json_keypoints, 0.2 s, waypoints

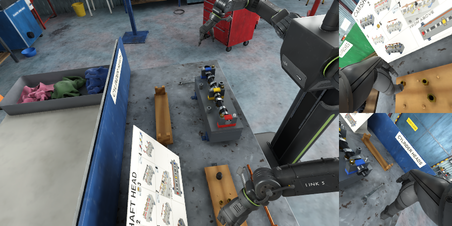R 453 -328 252, 0 0 -100, 96 27 0, 57, tips 13 -9 104, 13 85 105, 5 36 62, -8 34 55, -18 33 50. L 567 516 61, 5 1 -100, -91 -42 -5, 12, tips 13 -22 104, 13 -57 105, 5 -36 62, -8 -34 56, -18 -33 50. Base. Camera 710 674 773, 0 -68 -73, -99 9 -9
{"right": {"points": [452.6, -327.8, 372.4, 415.6, -338.3, 252.4, 489.6, -317.8, 252.3], "thumb": [13.0, -8.7, 103.9], "index": [12.7, 84.9, 105.2], "middle": [5.1, 36.5, 61.9], "ring": [-8.4, 34.0, 55.2], "little": [-17.8, 32.9, 50.1]}, "left": {"points": [561.2, 514.2, 181.2, 552.4, 509.0, 60.6, 581.1, 522.2, 62.1], "thumb": [12.7, -22.1, 104.2], "index": [13.0, -56.8, 105.5], "middle": [5.4, -36.0, 62.2], "ring": [-8.1, -33.8, 55.6], "little": [-18.0, -33.2, 49.7]}, "base": [0.0, 0.0, 0.000]}

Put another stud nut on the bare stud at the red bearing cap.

{"right": {"points": [452.6, -328.1, 372.3, 415.6, -338.5, 252.3, 489.5, -317.9, 252.2], "thumb": [13.1, -8.7, 104.0], "index": [12.7, 86.4, 104.5], "middle": [5.1, 36.5, 61.8], "little": [-17.6, 32.9, 50.3]}, "left": {"points": [562.4, 518.0, 165.9, 554.0, 513.6, 45.2, 582.9, 527.3, 46.9], "thumb": [12.9, -22.2, 104.2], "index": [12.6, -55.7, 105.4], "middle": [5.4, -36.1, 62.4], "ring": [-8.1, -33.8, 55.1], "little": [-17.9, -33.3, 49.8]}, "base": [0.1, 0.1, 0.000]}
